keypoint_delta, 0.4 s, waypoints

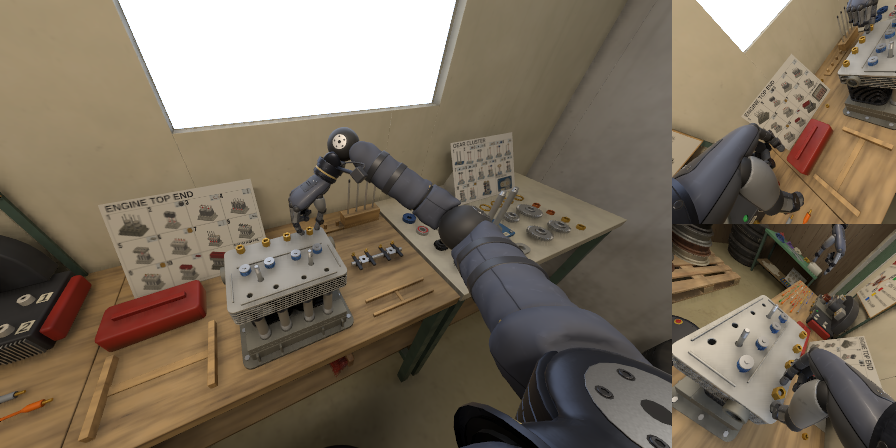R -69 372 445, 0 100 0, -89 0 -46, 14, tips 15 26 124, 16 67 125, 6 43 74, -10 40 66, -22 40 59. L -506 274 154, 0 100 -1, -3 -1 -100, 43, tips 15 -7 125, 15 -87 126, 6 -43 74, -10 -40 66, -22 -39 60. Base. Head -23 39. Camera 625, 0 63 78, 100 0 0

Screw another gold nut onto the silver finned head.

R500500500501500486502500514t500500501i500500500m500500500r500500499l500500499 L500500500501499504500499495t500500500i500500500m500500499r500501499l500500500 B500500500 E501500
